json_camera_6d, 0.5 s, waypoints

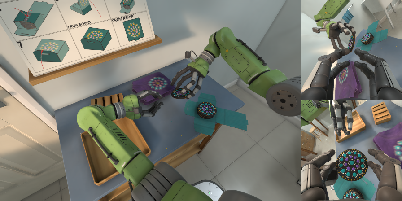R 130 -50 609, -61 76 20, -26 -44 86, 81, tips 18 -49 146, 18 48 146, -18 51 147, -18 -50 146. L 27 -1 572, 86 -22 46, 16 97 18, 11, tips 19 14 146, 18 -13 146, -18 -13 146, -18 13 145. Base. Camera 1399, -2 -63 -77
{"right": {"position": [0.130, -0.050, 0.609], "rotation": [-0.744, -0.474, -0.471, -0.264, -0.440, 0.858], "gripper": 0.081, "thumb": [0.018, -0.049, 0.146], "index": [0.018, 0.048, 0.146], "middle": [-0.018, 0.051, 0.147], "ring": [-0.018, -0.050, 0.146]}, "left": {"position": [0.027, -0.001, 0.572], "rotation": [0.483, 0.082, -0.872, 0.158, 0.971, 0.179], "gripper": 0.011, "thumb": [0.019, 0.014, 0.146], "index": [0.018, -0.013, 0.146], "middle": [-0.018, -0.013, 0.146], "ring": [-0.018, 0.013, 0.145]}, "base": [0.000, 0.000, 0.000]}

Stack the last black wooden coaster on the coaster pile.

{"right": {"position": [0.235, -0.009, 0.641], "rotation": [-0.678, -0.378, -0.630, -0.277, -0.662, 0.696], "gripper": 0.081, "thumb": [0.018, -0.049, 0.146], "index": [0.018, 0.049, 0.146], "middle": [-0.018, 0.039, 0.147], "ring": [-0.018, -0.040, 0.146]}, "left": {"position": [0.050, 0.015, 0.573], "rotation": [0.561, -0.458, -0.689, 0.197, 0.883, -0.426], "gripper": 0.011, "thumb": [0.019, 0.014, 0.147], "index": [0.018, -0.014, 0.147], "middle": [-0.018, -0.014, 0.147], "ring": [-0.018, 0.014, 0.147]}, "base": [0.000, 0.000, 0.000]}
